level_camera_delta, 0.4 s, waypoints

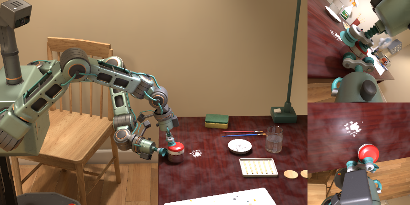R 39 1039 1651, 23 97 -10, 13 -14 -98, 0. L 21 1064 1618, 87 2 -50, -40 -56 -72, 0. Camera 1094, -1 46 89, 100 3 0

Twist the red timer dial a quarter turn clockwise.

R509508503504534501500 L502500500500502500500
